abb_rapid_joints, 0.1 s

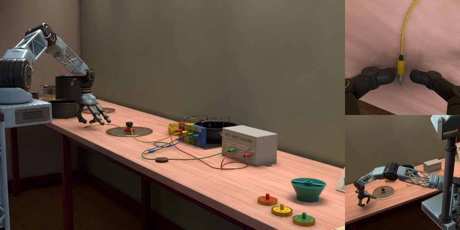R joints -54 69 -26 59 26 58 94, 714 577 28, 2 -4 -100, 42 -90 4, 22, tips 0 -24 158, 30 124 157, 0 22 160, -30 121 160. Torso joints 539. Camera -657 -1929 559, 61 77 -17, 78 -62 0
MoveAbsJ [-54.0,69.0,-25.7,59.1,26.1,57.5,94.1], vmax, fine, tool0;
g_MoveTo 22.3;
Set_thumb [0.0,-23.8,158.1];
Set_index [30.3,124.4,156.7];
Set_middle [0.0,21.8,160.1];
Set_ring [-30.3,121.1,160.2];
Set_torso [539.2];

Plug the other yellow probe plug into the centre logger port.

MoveAbsJ [-53.1,71.1,-25.1,57.0,26.0,56.8,92.9], vmax, fine, tool0;
g_MoveTo 22.8;
Set_thumb [0.0,-24.3,158.5];
Set_index [30.3,124.5,156.6];
Set_middle [0.0,21.7,160.2];
Set_ring [-30.3,125.4,156.0];
